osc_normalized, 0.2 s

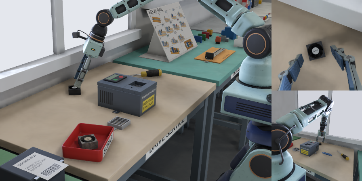R 718 162 61, 31 26 -92, 65 -76 0, 80. Base. Camera -253 1296 593, 48 -80 -36, -85 -53 3

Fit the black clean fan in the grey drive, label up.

[-0.002, 0.015, -0.052, 0.000, 0.000, 0.000, 0.02, 0.000, 0.000, 0.000]
